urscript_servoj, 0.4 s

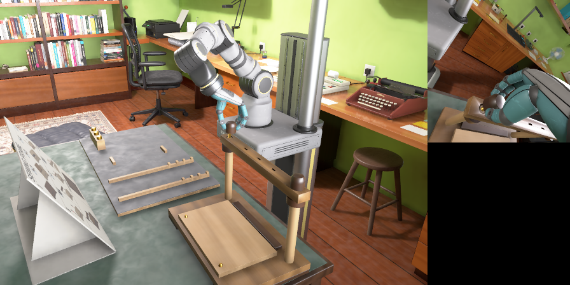R joints -3 42 53 68 3 94 -105, 357 302 263, 1 -1 -100, -91 42 -1, 21, tips 12 23 104, 20 56 104, 6 58 105. Torso joints 592. Base. Camera 830 1055 620, -44 -79 -42, -87 49 0
servoj([-0.0567, 0.7324, 0.9187, 1.1895, 0.0520, 1.6388, -1.8277])
rq_move(187)
set_thumb([0.012, 0.023, 0.104])
set_index([0.020, 0.056, 0.104])
set_middle([0.006, 0.058, 0.105])
set_torso([0.592])
set_base([0.000, 0.000, 0.0000])

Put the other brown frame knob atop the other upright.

servoj([-0.0446, 0.7247, 0.9178, 1.1996, 0.0481, 1.6365, -1.8381])
rq_move(234)
set_thumb([0.013, 0.036, 0.100])
set_index([0.019, 0.050, 0.104])
set_middle([0.006, 0.050, 0.102])
set_base([0.000, 0.000, -0.0001])
